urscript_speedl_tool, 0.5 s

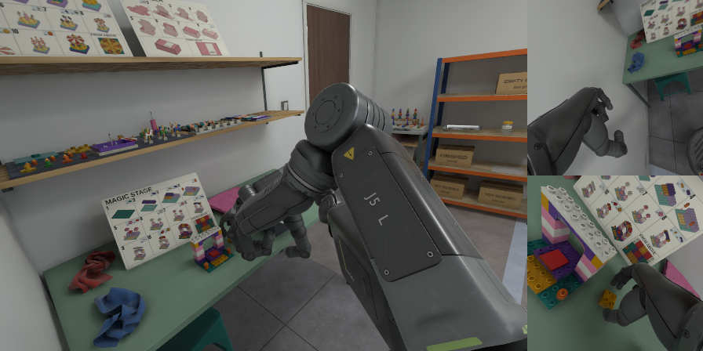R -202 612 963, 0 100 0, -91 0 42, 47, tips 15 16 125, 23 77 126, 6 77 125, -10 40 66, -21 39 60. L -12 245 313, 0 100 0, 98 0 -21, 28, tips 16 -17 106, 16 -77 107, 6 -44 74, -10 -40 66, -21 -39 60. Base. Camera 648, -3 34 94, 100 9 0

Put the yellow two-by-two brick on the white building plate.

speedl(in_tool([0.001, 0.000, 0.027, 0.00, 0.00, 0.02]), a=5) # right
rq_move(178) # right
set_thumb([0.000, 0.014, 0.000]) # right
set_index([0.000, -0.017, 0.000]) # right
set_middle([0.000, -0.016, 0.000]) # right
set_ring([0.000, 0.000, 0.000]) # right
set_little([0.000, 0.000, 0.000]) # right
speedl(in_tool([0.000, 0.000, 0.000, 0.00, 0.00, 0.00]), a=5) # left
rq_move(181) # left
set_thumb([0.000, 0.000, 0.000]) # left
set_index([0.000, 0.000, 0.000]) # left
set_middle([0.000, 0.000, 0.000]) # left
set_ring([0.000, 0.000, 0.000]) # left
set_little([0.000, 0.000, 0.000]) # left
set_base([0.000, 0.000, 0.000])
